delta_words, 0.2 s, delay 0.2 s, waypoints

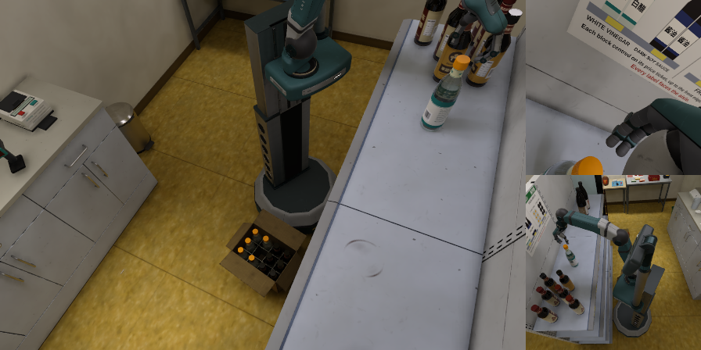R 446 565 685, -8 99 13, 68 15 -72, 54, tips 15 12 124, 22 81 126, 4 81 125. Base. Camera 2104, -8 85 53, 100 10 0

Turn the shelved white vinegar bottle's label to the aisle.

R right 2 up 11 near 1 tipaway 12 cw 4 tipleft 11 open 1t500500500i500500500 B500500500
